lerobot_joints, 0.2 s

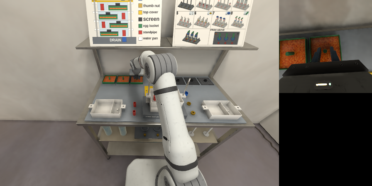R joints -18 40 79 -15 33 28, 769 194 42, 49 1 -87, 2 -100 0, 30. Torso joints 386. Base. Head 1 43. Camera 7 152 572, 73 2 -68, 2 -100 0
{"j1.pos": -17.8, "j2.pos": 40.5, "j3.pos": 79.0, "j4.pos": -15.1, "j5.pos": 32.9, "j6.pos": 27.6, "grip.pos": 27, "t1.pos": 385.6, "forward.pos": 0.0, "left.pos": 0.0, "turn_left.pos": 0.0, "pan.pos": 1.4, "tilt.pos": 43.1}

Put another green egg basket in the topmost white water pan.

{"j1.pos": -17.8, "j2.pos": 40.4, "j3.pos": 79.0, "j4.pos": -15.1, "j5.pos": 32.9, "j6.pos": 27.6, "grip.pos": 1, "t1.pos": 385.6, "forward.pos": 0.0, "left.pos": 0.0, "turn_left.pos": 0.0, "pan.pos": 1.4, "tilt.pos": 43.1}
